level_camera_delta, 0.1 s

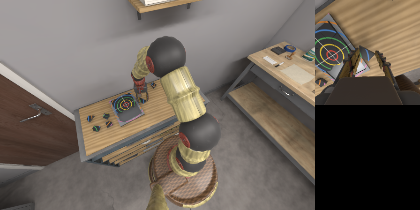R -116 788 526, 1 100 0, 100 -1 4, 53. Base. Camera 870, 0 86 51, 100 0 0

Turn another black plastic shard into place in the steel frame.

R478501479500536501494 B500500500
